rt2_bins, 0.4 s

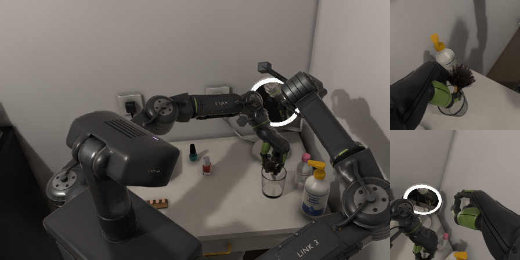R 610 -29 1139, 23 34 -91, 97 -1 24, 0, tips 33 78 94, 29 110 121, 5 40 64, -10 37 58, -22 37 55. L 574 5 887, -31 -11 -95, -25 97 -3, 3, tips 15 -34 124, 16 -60 125, 7 -45 63, -10 -43 56, -22 -42 51. Camera -197 -438 1774, 55 55 -63, 66 -75 -7

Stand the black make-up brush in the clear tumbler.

0 128 128 128 128 128 128 255 128 128 128 128 128 128 128 128 128 128 128 128 128 128 128 130 128 122 129 127 130 255 128 128 128 128 128 128 128 128 128 128 128 128 128 128 128
